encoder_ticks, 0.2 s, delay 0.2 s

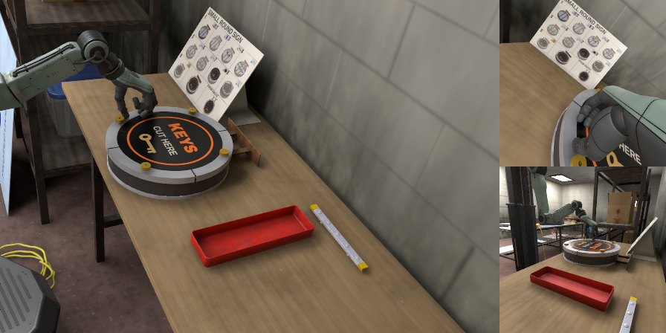R joints 9 2 114 1 -79 -2, 572 -57 101, -1 0 -100, 99 -13 -1, 32, tips 18 31 148, 31 82 150, 8 82 149, -13 49 79. Torso joints 708. Base. Camera -54 -1223 908, 57 57 -59, 78 -61 16
2153,2067,3346,2059,1148,2029,32,18,31,148,31,82,150,8,82,149,-13,49,79,708,0,0,2048

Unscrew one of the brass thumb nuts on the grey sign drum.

2178,2000,3421,2075,1141,2008,33,19,31,148,31,82,150,8,83,150,-13,49,79,708,0,0,2048
